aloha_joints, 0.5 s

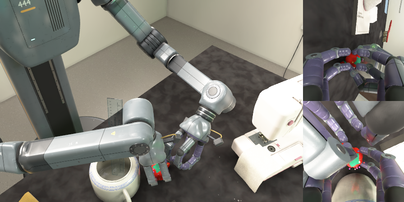R joints 45 25 -53 90 -131 88 -95, 612 17 36, 16 15 -98, 79 -62 3, 33, tips 22 -27 175, 22 25 175, -22 28 175, -22 -29 175. L joints 26 27 -23 77 -97 79 -85, 648 52 58, 4 -78 -62, -10 -62 78, 14, tips 22 17 156, 22 -16 156, -22 -16 156, -22 17 156. Torso joints 587. Camera 905 -328 802, -49 51 -71, 73 69 0
[0.446, 0.473, -0.405, 1.336, -1.691, 1.377, -1.485, 0.09, 0.022, 0.017, 0.156, 0.022, -0.016, 0.156, -0.022, -0.016, 0.156, -0.022, 0.017, 0.156, 0.789, 0.444, -0.928, 1.572, -2.288, 1.532, -1.654, 0.22, 0.022, -0.027, 0.175, 0.022, 0.025, 0.175, -0.022, 0.028, 0.175, -0.022, -0.029, 0.175, 0.587]

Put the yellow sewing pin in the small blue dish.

[0.445, 0.458, -0.418, 1.322, -1.700, 1.359, -1.493, 0.09, 0.022, 0.016, 0.155, 0.022, -0.017, 0.156, -0.022, -0.017, 0.156, -0.022, 0.016, 0.156, 0.790, 0.445, -0.928, 1.572, -2.288, 1.532, -1.653, 0.12, 0.022, -0.025, 0.175, 0.022, 0.022, 0.174, -0.022, 0.023, 0.174, -0.022, -0.023, 0.173, 0.587]
